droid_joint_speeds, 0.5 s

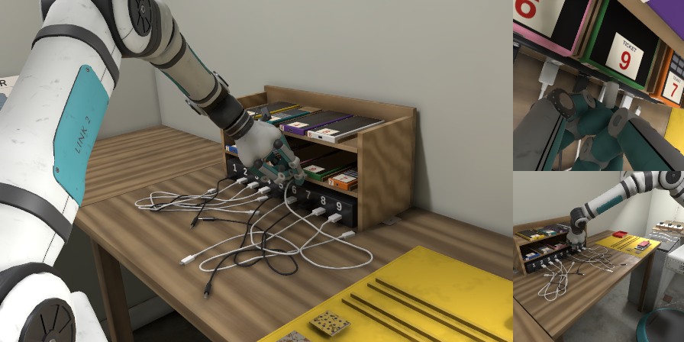R joints -49 45 75 134 -56 1, 629 436 83, 59 -23 -78, -30 -95 6, 4, tips 0 -3 139, -21 7 90, 6 12 148, 13 2 116, 11 -9 115. Torso joints 561. Base. Camera 103 -381 459, 45 83 -34, 86 -50 -7

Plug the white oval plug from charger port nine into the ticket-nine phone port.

[-0.01, 0.05, -0.07, -0.01, -0.07, -0.04, 1.00, 0.000, 0.004, -0.003, 0.000, 0.000, 0.000, 0.000, 0.000, 0.000, 0.000, 0.000, 0.000, 0.000, 0.000, 0.000, 0.000, 0.000, 0.000, 0.000]
